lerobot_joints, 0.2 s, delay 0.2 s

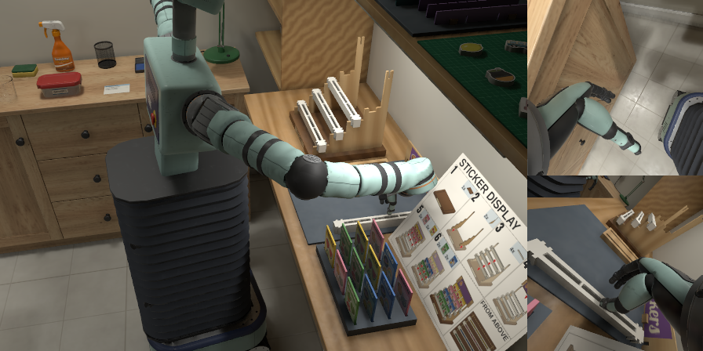R joints 57 86 -63 80 158 -81 -63, 466 -412 934, 0 1 -100, 17 99 1, 29, tips 13 18 105, 18 60 106, 4 60 105. L joints 27 107 -109 129 6 -28 165, 68 430 752, -24 -52 -82, -34 -74 57, 81, tips 13 10 103, 18 -89 104, 3 -90 105. Torso joints 252. Base. Camera -162 -1284 1844, 24 75 -62, 95 -32 -1
{"right_j1.pos": 56.9, "right_j2.pos": 85.9, "right_j3.pos": -62.8, "right_j4.pos": 79.8, "right_j5.pos": 157.8, "right_j6.pos": -80.8, "right_j7.pos": -62.9, "right_grip.pos": 36, "right_thumb_x.pos": 12.8, "right_thumb_y.pos": 18.4, "right_thumb_z.pos": 104.6, "right_index_x.pos": 18.1, "right_index_y.pos": 60.4, "right_index_z.pos": 105.6, "right_middle_x.pos": 3.6, "right_middle_y.pos": 60.2, "right_middle_z.pos": 105.3, "left_j1.pos": 26.6, "left_j2.pos": 107.0, "left_j3.pos": -109.2, "left_j4.pos": 129.1, "left_j5.pos": 6.2, "left_j6.pos": -27.8, "left_j7.pos": 165.2, "left_grip.pos": 100, "left_thumb_x.pos": 12.7, "left_thumb_y.pos": 10.3, "left_thumb_z.pos": 103.3, "left_index_x.pos": 17.8, "left_index_y.pos": -89.0, "left_index_z.pos": 104.3, "left_middle_x.pos": 3.4, "left_middle_y.pos": -89.5, "left_middle_z.pos": 105.2, "t1.pos": 251.9, "forward.pos": 0.0, "left.pos": 0.0, "turn_left.pos": 0.0}

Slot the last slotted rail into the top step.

{"right_j1.pos": 56.3, "right_j2.pos": 84.6, "right_j3.pos": -64.6, "right_j4.pos": 77.6, "right_j5.pos": 158.1, "right_j6.pos": -80.5, "right_j7.pos": -66.8, "right_grip.pos": 37, "right_thumb_x.pos": 12.6, "right_thumb_y.pos": 18.1, "right_thumb_z.pos": 104.4, "right_index_x.pos": 18.1, "right_index_y.pos": 61.0, "right_index_z.pos": 105.7, "right_middle_x.pos": 3.6, "right_middle_y.pos": 60.4, "right_middle_z.pos": 105.3, "left_j1.pos": 26.6, "left_j2.pos": 106.9, "left_j3.pos": -109.2, "left_j4.pos": 129.0, "left_j5.pos": 6.2, "left_j6.pos": -27.8, "left_j7.pos": 165.3, "left_grip.pos": 100, "left_thumb_x.pos": 12.7, "left_thumb_y.pos": 10.3, "left_thumb_z.pos": 103.3, "left_index_x.pos": 17.8, "left_index_y.pos": -89.0, "left_index_z.pos": 104.3, "left_middle_x.pos": 3.4, "left_middle_y.pos": -89.5, "left_middle_z.pos": 105.2, "t1.pos": 252.2, "forward.pos": 0.1, "left.pos": 0.1, "turn_left.pos": 0.0}
